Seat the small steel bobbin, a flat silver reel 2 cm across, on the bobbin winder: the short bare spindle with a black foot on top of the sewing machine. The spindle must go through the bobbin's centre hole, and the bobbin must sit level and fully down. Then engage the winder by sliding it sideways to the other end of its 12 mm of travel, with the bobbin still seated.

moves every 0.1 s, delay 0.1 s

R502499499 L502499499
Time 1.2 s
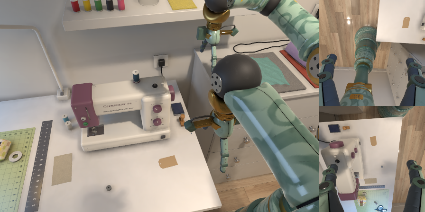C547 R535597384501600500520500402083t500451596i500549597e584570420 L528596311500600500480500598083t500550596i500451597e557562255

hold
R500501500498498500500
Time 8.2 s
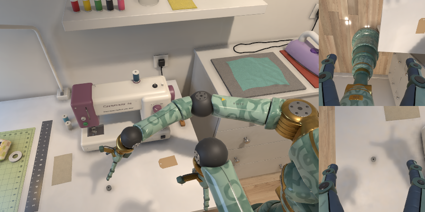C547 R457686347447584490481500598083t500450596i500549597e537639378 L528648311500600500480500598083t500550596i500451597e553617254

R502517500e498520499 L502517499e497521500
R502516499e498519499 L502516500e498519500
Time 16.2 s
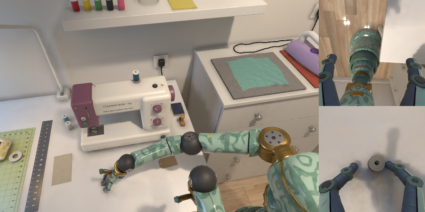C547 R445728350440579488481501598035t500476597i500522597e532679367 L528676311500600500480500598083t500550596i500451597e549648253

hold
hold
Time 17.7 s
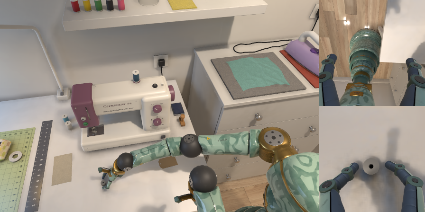C547 R444728351440579488481501598033t500478597i500522597e532679365 L528676311500600500480500598083t500550596i500451597e549648253

hold
Rt500506500i500494500
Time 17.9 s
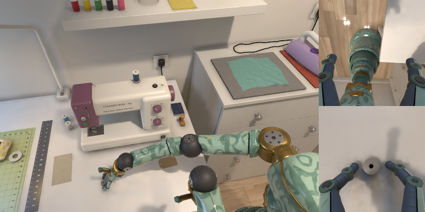C547 R444728351440579488481501598033t500478597i500522597e532679365 L528676311500600500480500598083t500550596i500451597e549648253

hold
Rt500506500i500494500
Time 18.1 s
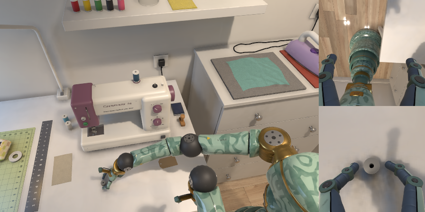C547 R444728351440579488481501598027t500481597i500519597e532679365 L528676311500600500480500598083t500550596i500451597e549648253

Rt500506500i500494500
Rt500506500i500494500
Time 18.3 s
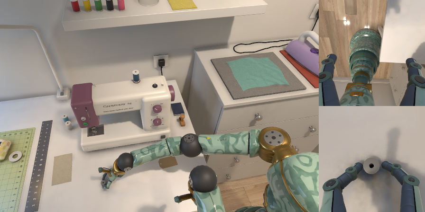C547 R444728351440579488481501598019t500485597i500515597e532679365 L528676311500600500480500598083t500550596i500451597e549648253

Rt500504500i500496500
Rt500513494i500480491
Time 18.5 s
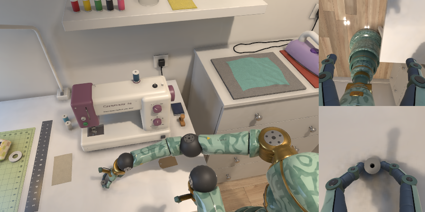C547 R444728351440579488481501598018t500486597i500515598e532679365 L528676311500600500480500598083t500550596i500451597e549648253

Rt500523486i500466476
Rt500530477i500461462
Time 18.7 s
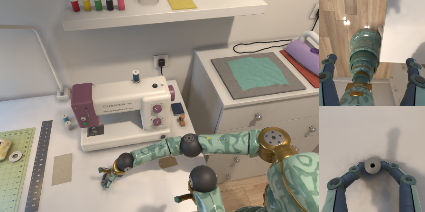C547 R444728351440579488481501598015t500488597i500514597e532679365 L528676311500600500480500598083t500550596i500451597e549648253

Rt500529478i500461463
Rt500529478
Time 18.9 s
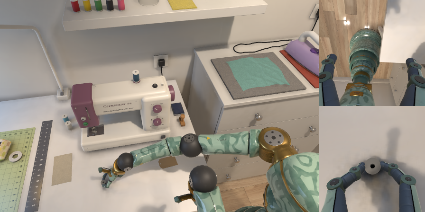C547 R444728351440579488481501598013t500489596i500513597e532679365 L528676311500600500480500598083t500550596i500451597e549648253

hold
Rt500528479
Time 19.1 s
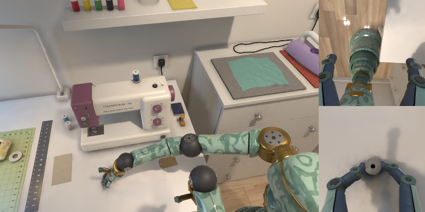C547 R444728351440579488481501598013t500489596i500513597e532679365 L528676311500600500480500598083t500550596i500451597e549648253

R503497499
R503491499
R504484500
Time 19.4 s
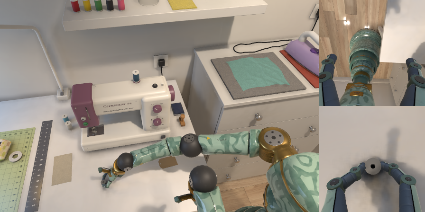C547 R444726351440579488481501598013t500489596i500513597e532678366 L528676311500600500480500598083t500550596i500451597e549648253

R505474501
R506466503
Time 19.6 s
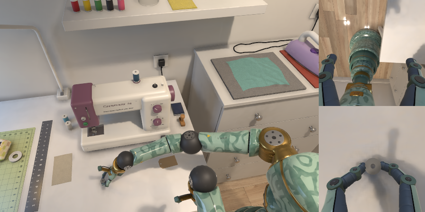C547 R445723351440579488481501598013t500489596i500513597e532676370 L528676311500600500480500598083t500550596i500451597e549648253

R509457508
R513452513
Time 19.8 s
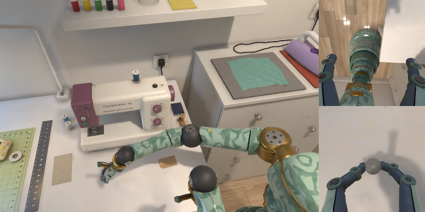C547 R446714353440579488481501598013t500489596i500513597e533672376 L528676311500600500480500598083t500550596i500451597e549648253

R516451517
R518452519
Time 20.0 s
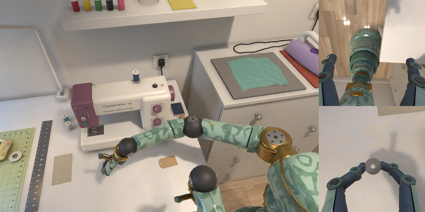C547 R449704357440579488481500598013t500489596i500513597e535667383 L528676311500600500480500598083t500550596i500451597e549648253

R518452519
R518453519
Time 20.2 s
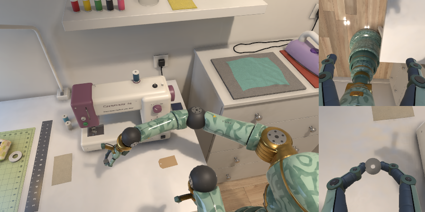C547 R453691362440579488481501598013t500489596i500513597e538663389 L528676311500600500480500598083t500550596i500451597e549648253

R518453520
R517453520
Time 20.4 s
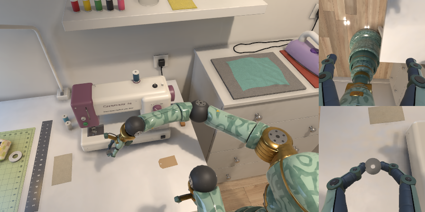C547 R456684365440579488481501598013t500489596i500513597e541659393 L528676311500600500480500598083t500550596i500451597e549648253

R517453520
R518453519
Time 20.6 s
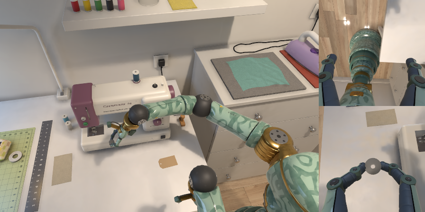C547 R459674370440579488481501598013t500489596i500513597e543656396 L528676311500600500480500598083t500550596i500451597e549648253

R518454520
R518454521
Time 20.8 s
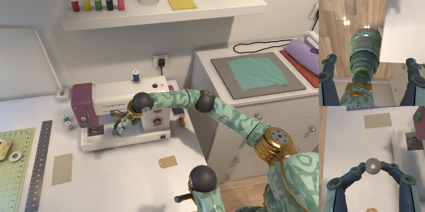C547 R464662375440579488481501598013t500489596i500513597e546652399 L528676311500600500480500598083t500550596i500451597e549648253

R520456523
R523460526
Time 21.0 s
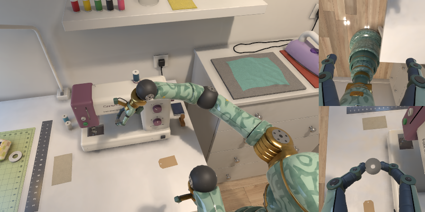C547 R467655379440579488481501598013t500489596i500513597e548649400 L528676311500600500480500598083t500550596i500451597e549648253

R526468531
R530476535
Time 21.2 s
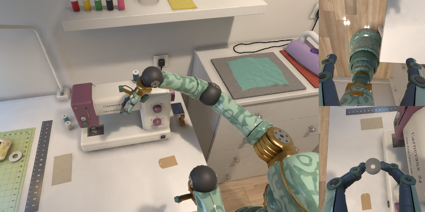C547 R474647388440579488481501598013t500489596i500513597e551647403 L528676311500600500480500598083t500550596i500451597e549648253

R532485538
R533493540
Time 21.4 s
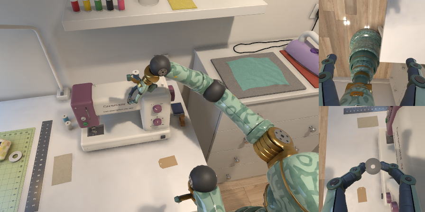C547 R479644394440579488481501598013t500489596i500513597e556648407 L528676311500600500480500598083t500550596i500451597e549648253

R534499540
R534501540
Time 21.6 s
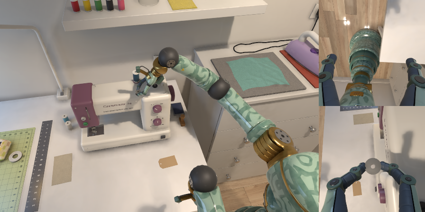C547 R486644403440579488481501598013t500489596i500513597e562650411 L528676311500600500480500598083t500550596i500451597e549648253

R534502540
R532503538
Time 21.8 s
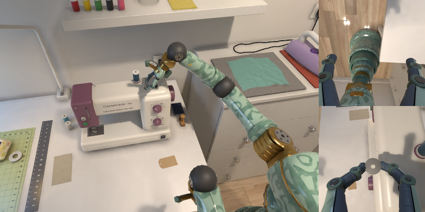C547 R493645412440579488481501598013t500489596i500513597e568652415 L528676311500600500480500598083t500550596i500451597e549648253

R527505532
R521507524
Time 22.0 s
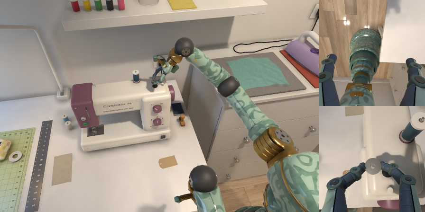C547 R499646419440579488481501598013t500489596i500513597e572653417 L528676311500600500480500598083t500550596i500451597e549648253

R514506515501501500500
R508504508
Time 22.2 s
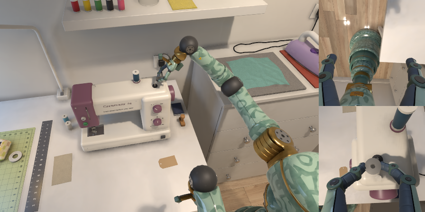C547 R502648423440579488481500598013t500489596i500513597e575655418 L528676311500600500480500598083t500550596i500451597e549648253

R504502503
hold
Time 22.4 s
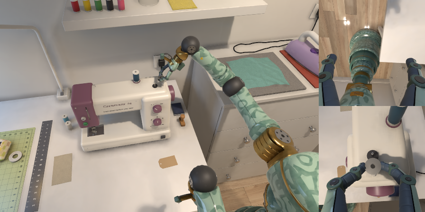C547 R503648424440579489482500598013t500489596i500513597e576655419 L528676311500600500480500598083t500550596i500451597e549648253

hold
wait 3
R500499498
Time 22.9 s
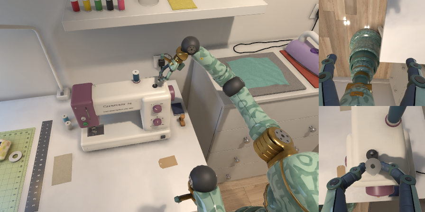C547 R503649424440579489482500598013t500489596i500513597e576655419 L528676311500600500480500598083t500550596i500451597e549648253

hold
hold
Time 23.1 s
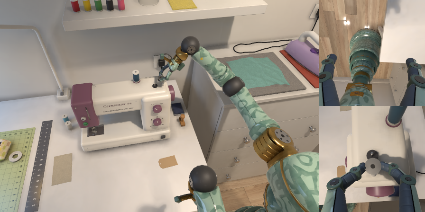C547 R502649424440579489482500598013t500489596i500513597e576655419 L528676311500600500480500598083t500550596i500451597e549648253

R501499499
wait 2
R499499498
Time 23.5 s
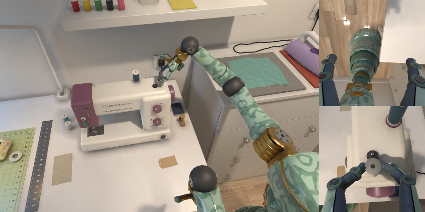C547 R502649424440579489482500598013t500489596i500513597e576655419 L528676311500600500480500598083t500550596i500451597e549648253

R496500498
R493501498
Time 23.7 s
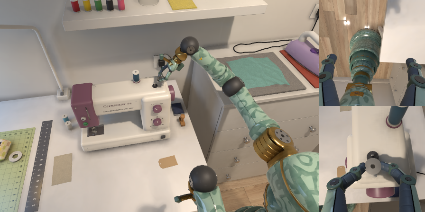C547 R501649423440579489482500598013t500489596i500513597e575655418 L528676311500600500480500598083t500550596i500451597e549648253

R492502497
R493502497
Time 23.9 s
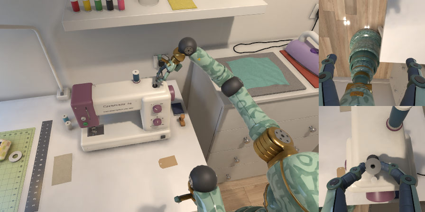C547 R499650423440579489482500598013t500489596i500513597e574654418 L528676311500600500480500598083t500550596i500451597e549648253

R495502498
R497502498
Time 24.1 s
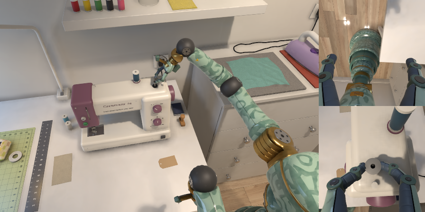C547 R498650423440579489482500598013t500489596i500513597e573654418 L528676311500600500480500598083t500550596i500451597e549648253

R499502498
hold
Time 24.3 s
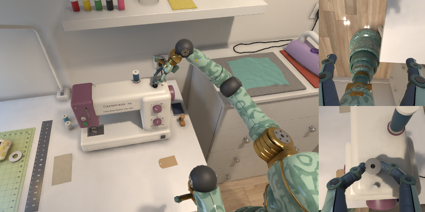C547 R497651423440579489482500598013t500489596i500513597e573654418 L528676311500600500480500598083t500550596i500451597e549648253

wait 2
R502499500
R502500500
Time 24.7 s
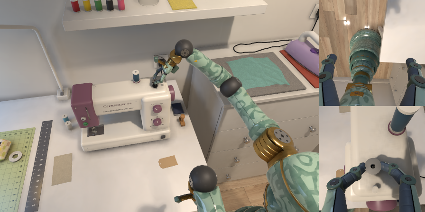C547 R497651423440579489482500598013t500489596i500513597e573654418 L528676311500600500480500598083t500550596i500451597e549648253

R501501499
R501501499
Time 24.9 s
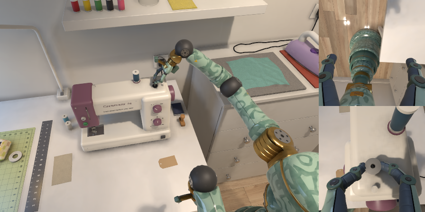C547 R497651423440579489482500598013t500489596i500513597e573655418 L528676311500600500480500598083t500550596i500451597e549648253

R501502499
R501503499
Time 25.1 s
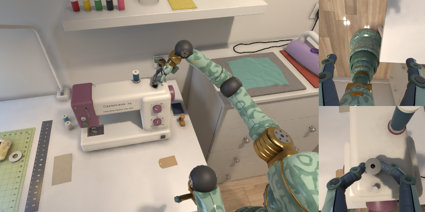C547 R497652423440579489482500598013t500489596i500513597e574655418 L528676311500600500480500598083t500550596i500451597e549648253

R501504499
R501505499
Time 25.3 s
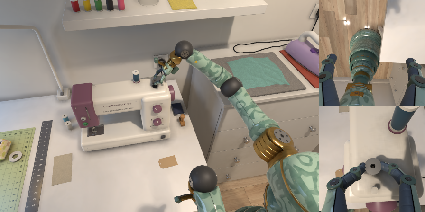C547 R497653423439579489482500598013t500489596i500513596e574655418 L528676311500600500480500598083t500550596i500451597e549648253

R501507499
R501508499
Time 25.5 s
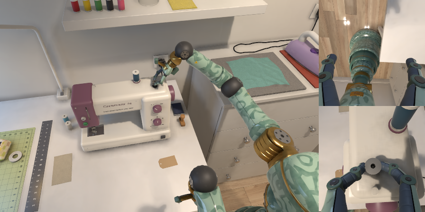C547 R497654423439579489482500598013t500489595i500513596e575655418 L528676311500600500480500598083t500550596i500451597e549648253

R501509499
R501508499
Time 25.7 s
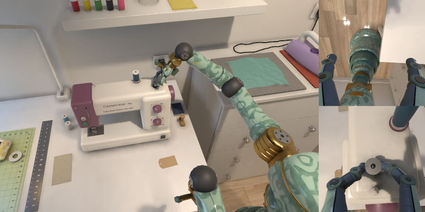C547 R497655423439579489482500598013t500489595i500513596e576656419 L528676311500600500480500598083t500550596i500451597e549648253

R501507499
R501506499t500527481i500461463
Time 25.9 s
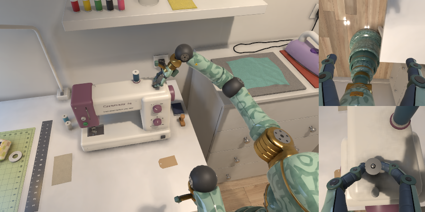C547 R497656423439579489482500598013t500489595i500513596e576656419 L528676311500600500480500598083t500550596i500451597e549648253

hold
R500505500
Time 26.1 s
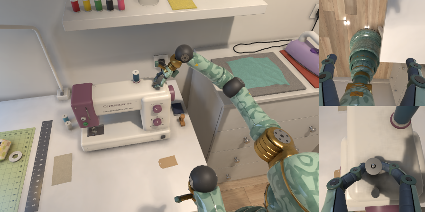C547 R497656423439578489482500598013t500490595i500514596e576656419 L528676311500600500480500598083t500550596i500451597e549648253

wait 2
R502504500
R503503500
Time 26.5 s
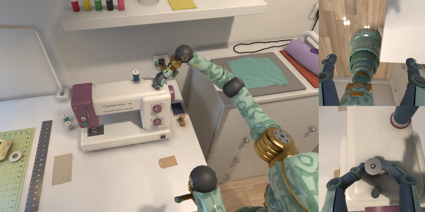C547 R497656423439578489482500598013t500489595i500513596e576656419 L528676311500600500480500598083t500550596i500451597e549648253

R505501500
R507500501
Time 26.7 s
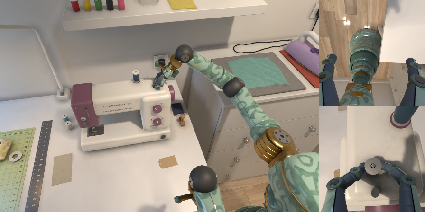C547 R497656423439578489482500598013t500489595i500513596e577656419 L528676311500600500480500598083t500550596i500451597e549648253

R507500501
R506501500
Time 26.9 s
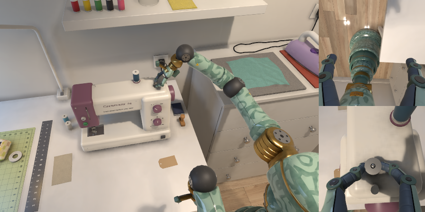C547 R499656423439579489482500598013t500489595i500513596e577656419 L528676311500600500480500598083t500550596i500451597e549648253

R505501500
R505501500
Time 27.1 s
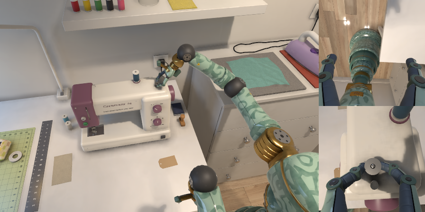C547 R500656423439579489482500598013t500489595i500513596e578657419 L528676311500600500480500598083t500550596i500451597e549648253

hold
hold
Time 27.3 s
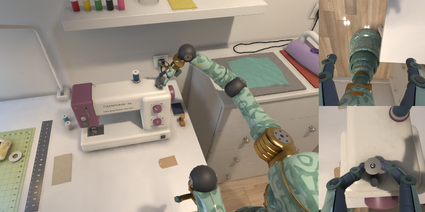C547 R500656423439579489482500598013t500489595i500513596e579657419 L528676311500600500480500598083t500550596i500451597e549648253

hold
R502500499t500516493i500474486
R501499499t500501500i500499500
